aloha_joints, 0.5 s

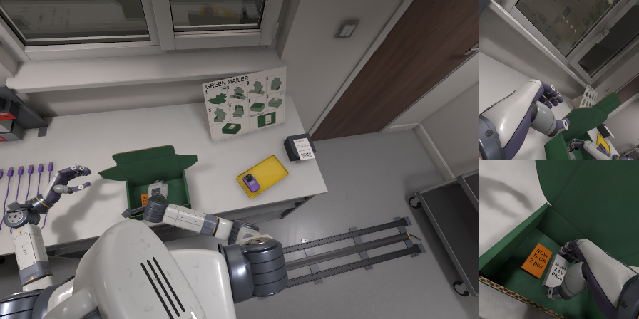R joints 16 8 -62 99 -14 -82 61, 419 52 763, 0 0 -100, 100 5 0, 71, tips 15 3 124, 22 88 125, 4 89 125, -13 88 122, -28 85 109. L joints -3 22 18 86 -69 68 173, 491 271 925, 5 -99 -9, -99 -4 -11, 36, tips 15 -21 124, 21 -72 125, 4 -72 125, -12 -73 122, -28 -75 109. Torso joints 745. Base. Camera 81 -109 1793, 40 -20 -89, -22 -97 12
[-0.044, 0.384, 0.307, 1.508, -1.204, 1.184, 3.014, 0.38, 0.015, -0.021, 0.124, 0.021, -0.072, 0.125, 0.004, -0.072, 0.125, -0.012, -0.073, 0.122, -0.028, -0.075, 0.109, 0.279, 0.133, -1.091, 1.737, -0.252, -1.426, 1.062, 0.74, 0.015, 0.003, 0.124, 0.022, 0.088, 0.125, 0.004, 0.089, 0.125, -0.013, 0.088, 0.122, -0.028, 0.085, 0.109, 0.745, 0.000, 0.000, 0.000]

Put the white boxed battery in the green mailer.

[-0.044, 0.383, 0.306, 1.507, -1.204, 1.184, 3.013, 0.38, 0.015, -0.021, 0.124, 0.021, -0.073, 0.125, 0.004, -0.073, 0.125, -0.012, -0.073, 0.122, -0.027, -0.075, 0.109, 0.278, 0.130, -1.089, 1.735, -0.257, -1.429, 1.068, 0.79, 0.015, -0.001, 0.124, 0.022, 0.092, 0.125, 0.004, 0.092, 0.125, -0.013, 0.092, 0.122, -0.028, 0.087, 0.109, 0.745, 0.000, 0.000, 0.000]
